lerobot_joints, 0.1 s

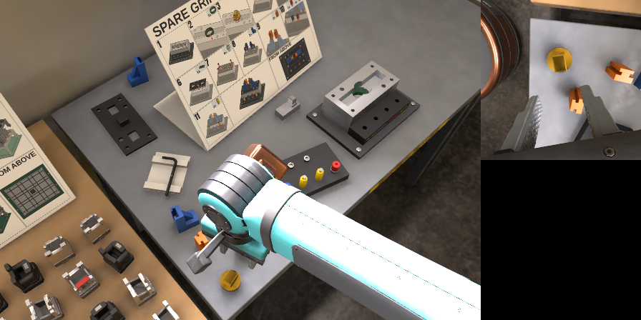R joints 2 -6 108 0 78 81, 589 -22 94, 0 -1 -100, 99 12 0, 46. Camera 428 200 823, 32 -44 -84, -81 -59 0
{"j1.pos": 2.2, "j2.pos": -6.2, "j3.pos": 107.9, "j4.pos": -0.5, "j5.pos": 78.3, "j6.pos": 81.3, "grip.pos": 42}

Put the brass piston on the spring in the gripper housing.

{"j1.pos": -0.6, "j2.pos": -6.0, "j3.pos": 110.5, "j4.pos": -0.2, "j5.pos": 75.2, "j6.pos": 87.4, "grip.pos": 42}
